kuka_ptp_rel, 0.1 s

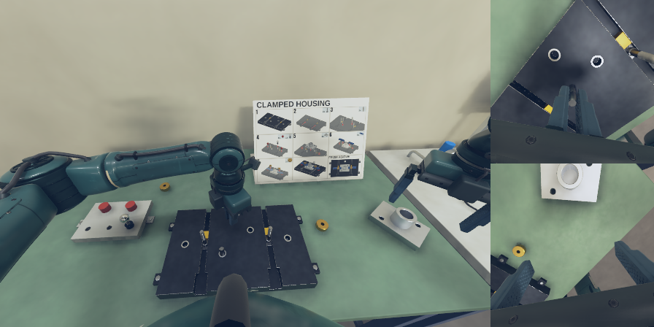R joints 93 92 -82 124 -84 99 -109, 322 -397 187, 1 0 -100, -63 -78 -1, 110. L joints 78 19 -84 103 80 -95 24, 393 16 89, -1 1 -100, -86 -51 1, 11. Torso joints 426. Base. Head -3 40. Camera 114 -5 504, 77 -4 -64, -6 -100 0

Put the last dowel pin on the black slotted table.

L: PTP_REL {A1 -0.41, A2 -2.37, A3 -0.41, A4 -1.82, A5 -0.62, A6 0.29, A7 0.58}
L: GRIP(0.0)
